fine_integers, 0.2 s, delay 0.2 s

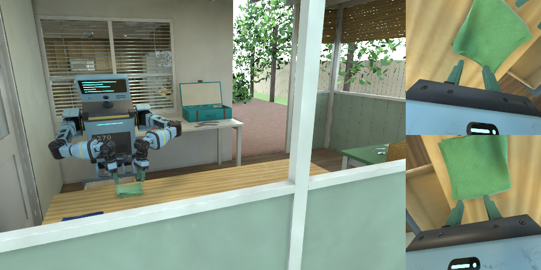R 520 8 876, -1 14 -99, 100 0 -1, 46. L 549 146 873, 4 -11 -99, -94 -34 0, 44. Base. Camera 2086 32 1547, -91 31 -26, 32 95 -2
51963,763,87553,-21506,-21430,-1398,4637,54892,14589,87283,25100,-17715,1551,4370,0,0,0

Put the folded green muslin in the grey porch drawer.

57418,1429,86776,-21487,-21417,-1348,4637,58531,13370,86622,22832,-20224,1409,4370,9,1,0
